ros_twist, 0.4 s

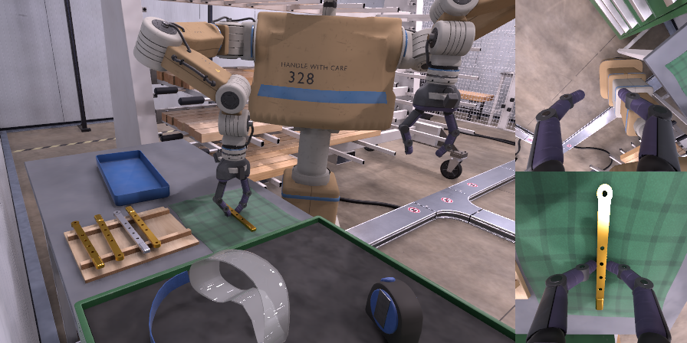R 297 -218 16, -1 0 -100, -64 77 0, 13, tips 0 -15 146, 0 15 147. L 318 221 224, 0 0 -100, 0 -100 0, 50, tips 0 34 146, 0 -33 147. Base. Camera 1111 -99 459, -92 -7 -37, -9 99 5

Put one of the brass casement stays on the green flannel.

right_twist: {linear: {x: 0.000, y: 0.000, z: 0.000}, angular: {x: 0.00, y: 0.00, z: 0.00}}
right_gripper: {position: 0.020}
right_thumb: {thumb_x: 0.000, thumb_y: -0.016, thumb_z: 0.002}
right_index: {index_x: 0.000, index_y: 0.017, index_z: 0.002}
left_twist: {linear: {x: 0.000, y: 0.000, z: 0.000}, angular: {x: 0.00, y: 0.00, z: 0.00}}
left_gripper: {position: 0.050}
left_thumb: {thumb_x: 0.000, thumb_y: 0.000, thumb_z: 0.000}
left_index: {index_x: 0.000, index_y: 0.000, index_z: 0.000}
cmd_vel: {linear: {x: 0.000, y: 0.000}, angular: {z: 0.000}}
